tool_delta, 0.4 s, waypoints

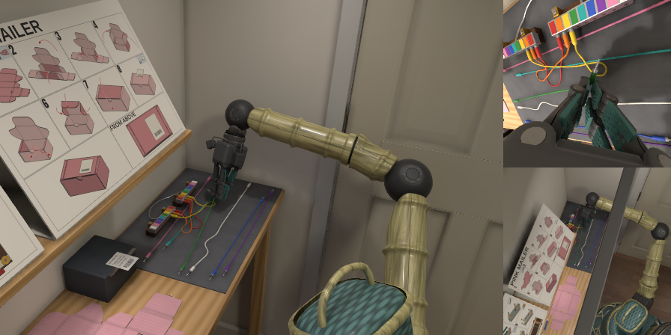R -52 708 1131, -21 92 -32, 73 37 57, 6. Base. Camera 763, 3 48 88, 100 -6 0

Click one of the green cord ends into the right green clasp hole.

R526498507516474447494 B500500500
